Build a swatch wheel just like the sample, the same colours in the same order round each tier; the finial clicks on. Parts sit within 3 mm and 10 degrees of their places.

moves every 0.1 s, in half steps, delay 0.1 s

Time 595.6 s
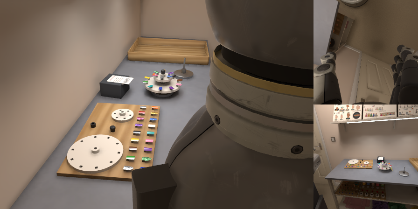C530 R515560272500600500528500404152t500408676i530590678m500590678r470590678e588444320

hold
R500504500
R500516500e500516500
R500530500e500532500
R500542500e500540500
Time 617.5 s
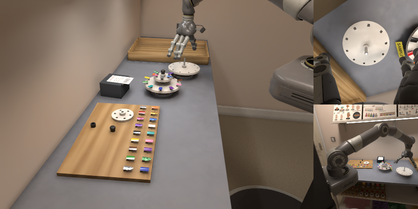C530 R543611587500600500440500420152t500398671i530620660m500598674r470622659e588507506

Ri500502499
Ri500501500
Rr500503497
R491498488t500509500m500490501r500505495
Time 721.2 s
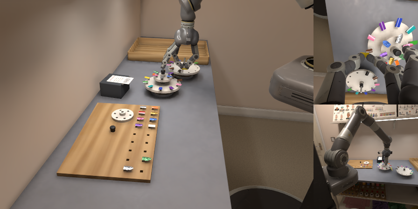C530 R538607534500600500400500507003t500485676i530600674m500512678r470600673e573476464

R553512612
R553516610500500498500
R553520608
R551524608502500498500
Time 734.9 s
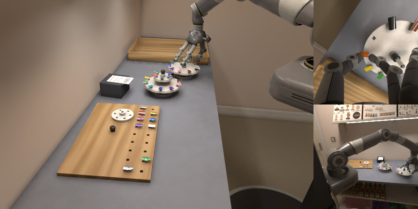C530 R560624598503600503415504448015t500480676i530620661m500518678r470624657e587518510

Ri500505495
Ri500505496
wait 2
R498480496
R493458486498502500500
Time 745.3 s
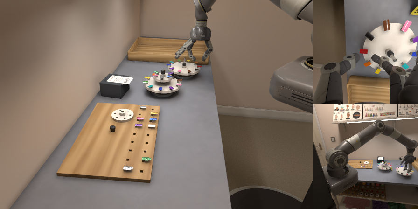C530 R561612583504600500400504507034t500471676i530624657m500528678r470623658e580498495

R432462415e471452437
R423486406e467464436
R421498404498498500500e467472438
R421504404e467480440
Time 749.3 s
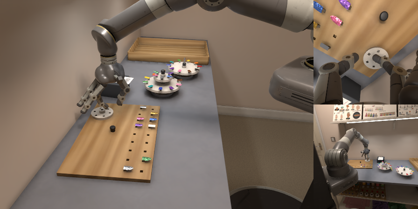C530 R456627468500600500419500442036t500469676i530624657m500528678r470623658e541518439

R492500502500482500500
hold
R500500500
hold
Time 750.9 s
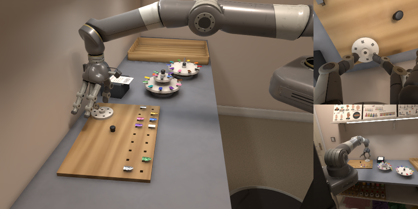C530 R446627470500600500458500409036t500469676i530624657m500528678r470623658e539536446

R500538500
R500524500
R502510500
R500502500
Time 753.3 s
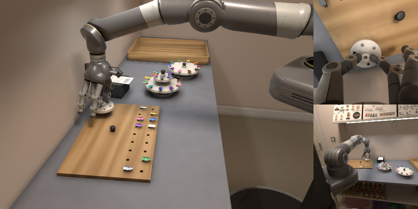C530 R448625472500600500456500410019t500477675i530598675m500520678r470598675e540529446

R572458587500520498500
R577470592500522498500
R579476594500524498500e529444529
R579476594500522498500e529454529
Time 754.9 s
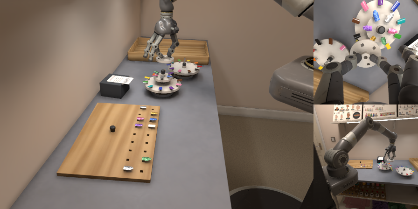C530 R518601557500600500408500461019t500477675i530594676m500520678r470595676e569495483

R579508594500522500500
R575510592500522500500e525538555
R570512587500522500500e524542551
R557508567502518500500
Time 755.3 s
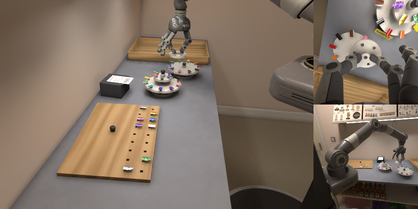C530 R535603578500600499403500477019t500477675i530594676m500520678r470595676e575504495

R540506546502512500500
R521502525
hold
hold
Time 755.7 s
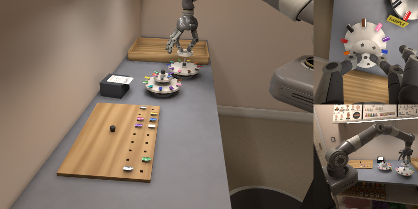C530 R543605587500600500401500485019t500477675i530594676m500520678r470595676e578507499

hold
R500512500500502500500
R500526500500504500500
R500526500500504500500
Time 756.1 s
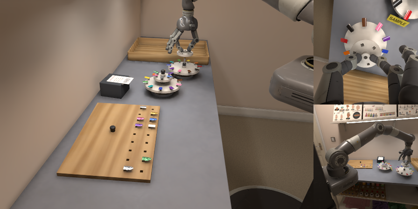C530 R543606587500600500401500485019t500477675i530594676m500520678r470595676e578507499

R500518500
R502514500
R502512500
R500506500
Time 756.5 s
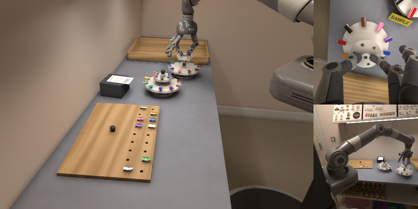C530 R543611587500600500401500487019t500477675i530594676m500520678r470595676e578510500

hold
hold
R500516500
R500532500
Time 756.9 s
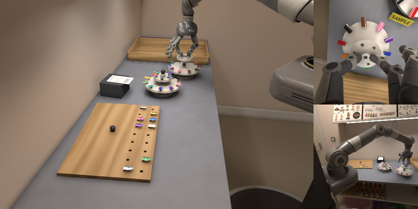C530 R543612587500600500401500487019t500477675i530594676m500520678r470595676e577511501

R500532500
R500522500
hold
hold
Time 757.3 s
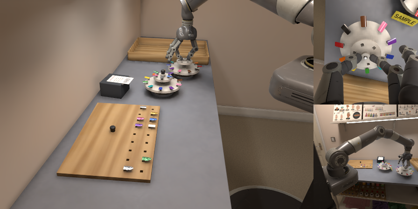C530 R543618587500600500401500487019t500477675i530594676m500520678r470595676e577513501

hold
R500500500t500503499m500496499
Rt500500499m500499500
Rt500498500m500501500
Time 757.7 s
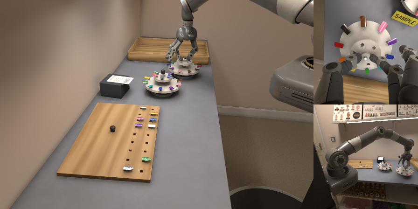C530 R543618587500600500401500487020t500477675i530594676m500520678r470595676e577513501

Rt500497500m500503500
Rt500497500m500504499
Ri500502499m500504500r500502499
Ri500516492r500515492
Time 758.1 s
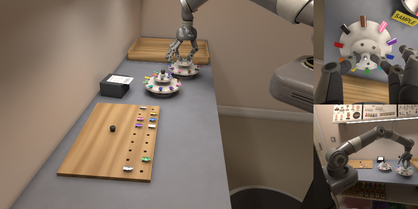C530 R543618587500600500401500487025t500474675i530594676m500523678r470595676e577513501

Rt500499500i500520489r500520488
R500490498i500517490r500520487
R500474498i500516489r500514490
R500462500r500510492
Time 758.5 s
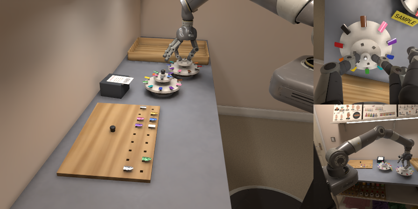C530 R543617587500600500401500487029t500473675i530612667m500525678r470613666e577513501

R500460500i500508493r500506495
R500470500i500504497r500503497
R500486500r500504496
hold
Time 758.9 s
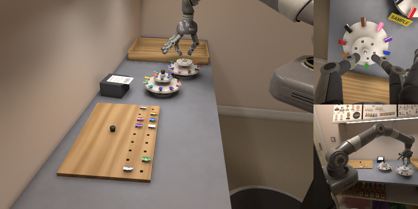C530 R543609587500600500401500487029t500473675i530623658m500525678r470622660e578508500

Rr500504496
R500500500
R495498488t500504500m500495500r500503497
R486496467500502500500
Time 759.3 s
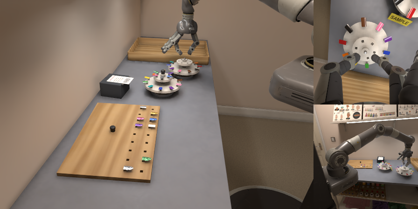C530 R543609587500600500401500487029t500473675i530625657m500525678r470622660e578508499

R475492437500504502500m500495500e476454453
R461488408500504502500t500504501m500496500
R455488392500504500500t500501500m500497499
R454488384500504500500t500504499i500496503m500493498r500501499
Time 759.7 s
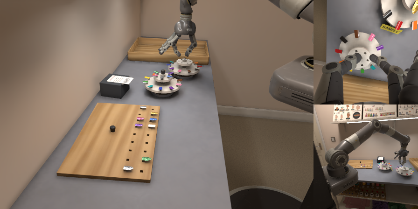C530 R537608574499600500401499489020t500477676i530624657m500520678r470621661e574499490

R454492384498504502500t500501500i500500499m500498500r500504496
R452498384498506502500t500504499i500498502m500495499r500502498
R452504382t500501500i500503498m500501500r500505496e480466427
R452510382498504502500m500503501e480472427
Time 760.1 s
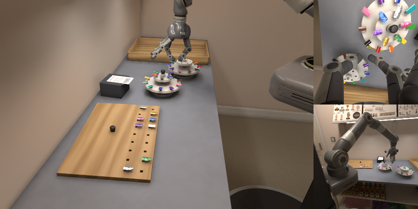C530 R527606548497600500400497493013t500479675i530623658m500515677r470620661e570486474

R452514384498506502500
R454520386r500504496
R454524386500504502500
R452524384500506502500
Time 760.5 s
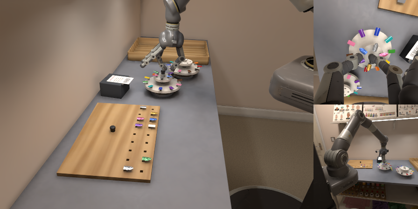C530 R516609522496600500400496497014t500480675i530625657m500518678r470622659e566481458

R452522384498504502500r500504496
R454526386498504502500r500503497e481504437
R454528386500504502500
R454530386500504502500
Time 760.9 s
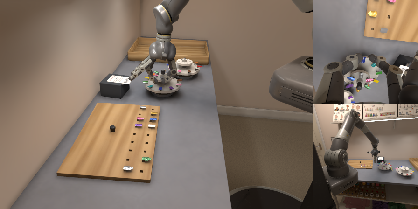C530 R506615496494600500400494501015t500480675i530625657m500518678r470621660e562480444

R454532386500504502500
R455534388500504502500r500503497
R455534390500504502500e481524435
R457532392500504504500e483526435
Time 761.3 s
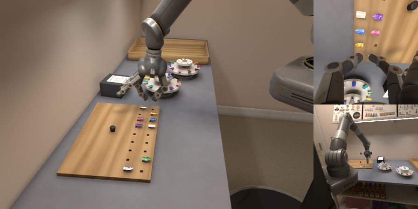C530 R494623467493600501400493505015t500480675i530625657m500518678r470620661e557485426

R463528408498504504500r500503497e487524447
R473520431e490520460
R484512461500502500500r500503497e495512478
R493504484r500503497e498504494
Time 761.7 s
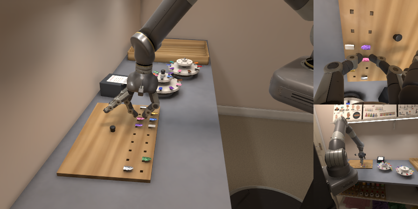C530 R487628450492600501401492507015t500480675i530625657m500518678r470618662e554489417

Rr500503497
Rr500503497
R500500500r500504496
R500506500
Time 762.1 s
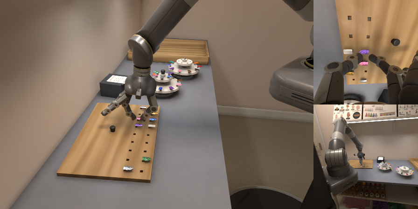C530 R486629448492600501401492508015t500480675i530625657m500518678r470616664e554490417

R502518500r500506495
R502524500
R500522500
R500514500t500503501m500495500r500508493
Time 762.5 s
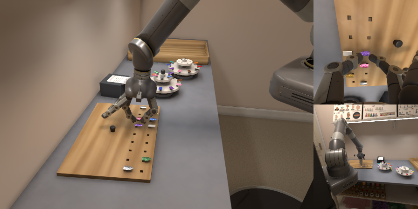C530 R486633448492600501401492508015t500480675i530625657m500518678r470617663e552492417

R500508500
Rt500504501m500494500
Rt500505500m500494500
Rt500506500m500494500
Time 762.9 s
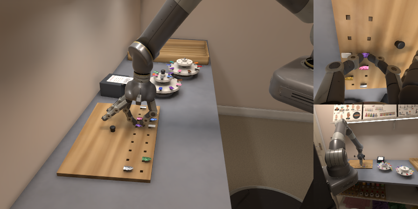C530 R486634448492600501401492508009t500483676i530625657m500514679r470622659e552493417

Rt500501499m500494499
Rt500503499m500496498r500502498
Rt500506497i500496504m500491495r500498502
Ri500492507m500492496r500494505
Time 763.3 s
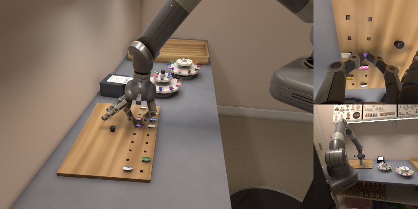C530 R486634448492600501401492508005t500484676i530625657m500512679r470622659e552493417

R502500502i500491507r500493506
R502494502i500492507r500493505
R502480502i500494505r500496503
R502460506i500492505r500497502
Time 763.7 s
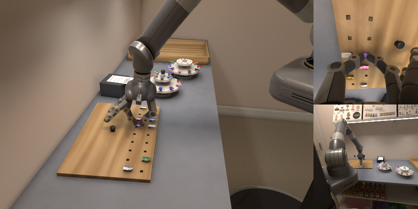C530 R486634448492600501401492508005t500484676i530615665m500512679r470614666e552493418

R511444525i500495503r500495503
R525436555i500499501r500496503
R540442582500500498500r500496503e526460537
R547456600498500496500e520470547
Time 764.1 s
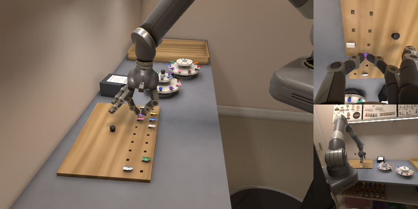C530 R489623454492600501401491508005t500484676i530605672m500512679r470609669e557485420

R551470608498500496500r500501499
R552478612500500496500
R551478610500500496500
R551480610500500496500r500499501
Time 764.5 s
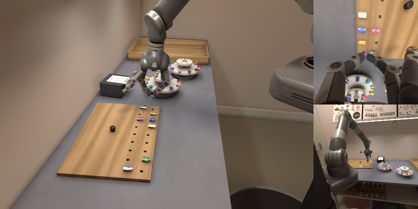C530 R500615477494600500400494507005t500484676i530609669m500512679r470609670e562479433

R553480612500500496500r500497502e511498554
R553480612502500496500
R551480610502500496500r500501499
R551478612r500500499
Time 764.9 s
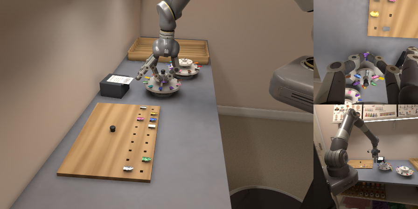C530 R513610505497600500400497507005t500484676i530610669m500512679r470607671e566478449

R553480612500500496500
R551480612r500497502
R551484610500500496500r500494503e509520558
R553488612e507526558
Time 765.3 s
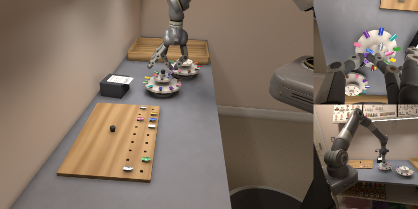C530 R525605530499600500400499507005t500484676i530610669m500512679r470606671e568481463

R551492612502500498500
R551496612502500498500
R553502612500502496500
R553508612
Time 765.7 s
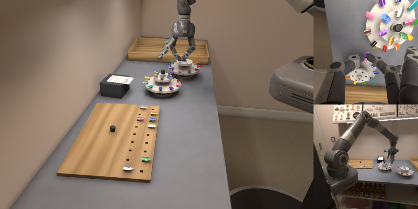C530 R537604555502600500400502507005t500484676i530610669m500512679r470601673e571489479

R551512612502500498500
R551512608502500498500e519562571
R542512590502500498500e519558563
R531510569e518546547
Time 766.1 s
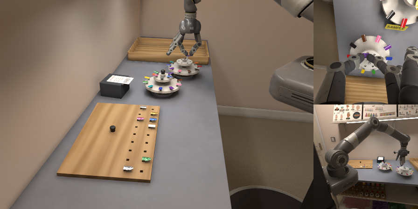C530 R549606580504600499400504508005t500484676i530610669m500512679r470601673e576502495

R520504541e511528529
hold
hold
R498500498
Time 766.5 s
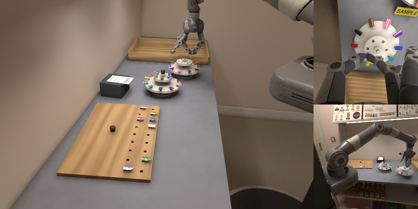C530 R552607587504600500400504507005t500484676i530610669m500512679r470601673e578506499

hold
R500508498
R500520496
R500526494
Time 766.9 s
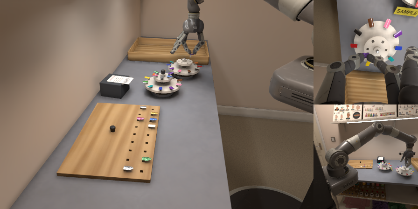C530 R552608587504600500400504507005t500484676i530610669m500512679r470601673e578506498

R500522496
R500516500
R500512500498500500500
R500510500
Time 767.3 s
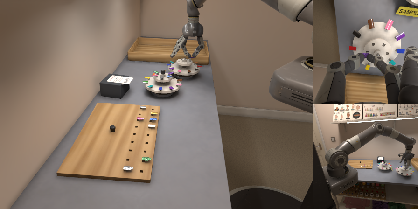C530 R552613586504600500400504507005t500484676i530610669m500512679r470601673e577507499

R500512500
R500510500
hold
hold
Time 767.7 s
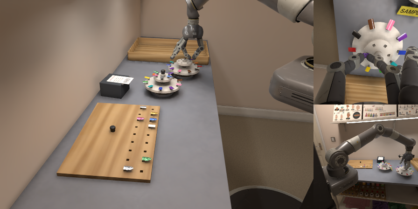C530 R552615586504600499400504507005t500484676i530610669m500512679r470601673e577509500

hold
hold
R500500502500492500500
R500500506500482500500
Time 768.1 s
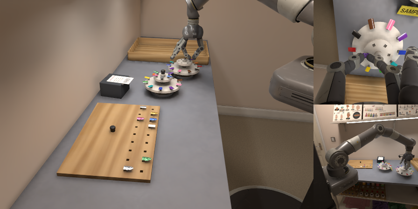C530 R552615586504600499400504506005t500485676i530610669m500512679r470601673e577509500

R498500510500468500500
R499500514500456500500
R495500518500444500500
R493500520502436500500
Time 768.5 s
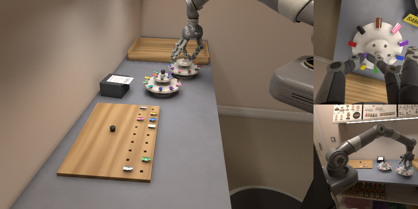C530 R552615590505600501404505472005t500484676i530610669m500512679r470601673e580511502

R491500520500434500500
R489498519500436500500
R489500515500442502500
R489500513500450502500
